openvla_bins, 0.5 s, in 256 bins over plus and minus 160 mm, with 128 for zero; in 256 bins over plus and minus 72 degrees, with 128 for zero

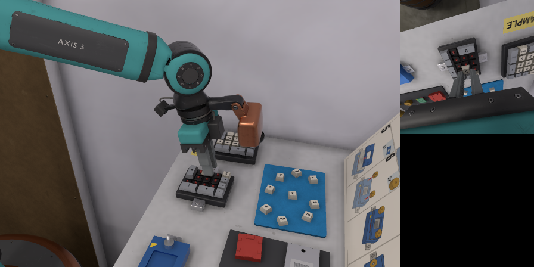R 20 69 791, 21 84 50, 31 -55 78, 15. Camera 566, -1 -82 -57

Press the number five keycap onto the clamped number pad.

128 137 134 128 128 128 28
